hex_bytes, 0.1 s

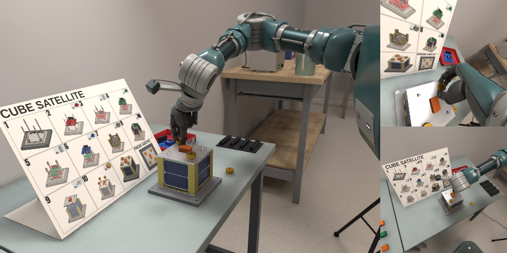R -28 297 790, 0 100 0, -30 0 96, 18, tips 14 31 124, 24 65 125, 6 63 125, -10 42 56, -22 42 51. Base. Camera 420, 0 31 95, 100 1 0

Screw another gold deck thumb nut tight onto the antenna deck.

7FA7FE7FA7FE7FC5B8CA27FF7EA80280080D803800800800800800800800800800800800800
